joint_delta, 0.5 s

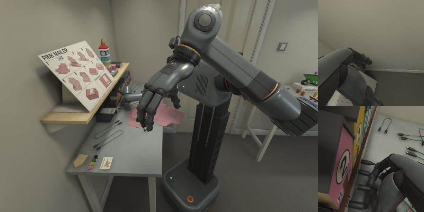R joints -16 19 28 92 -12 -82 123, 263 -676 23, 32 -23 -92, -77 -63 -11, 0, tips 15 33 108, 24 52 110, 6 45 63, -14 43 56. L joints 62 72 -22 117 74 -101 50, 556 241 523, 0 0 -100, -100 0 0, 96, tips 17 13 122, 29 -106 123, 6 -107 125, -18 -107 121. Torso joints 735. Base. Camera 769 509 743, -53 -68 -51, -79 61 0

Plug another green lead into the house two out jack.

R509500496503492497504500t506520489i499482487m500500500r500500501 L500499499498499501498500 B500500500
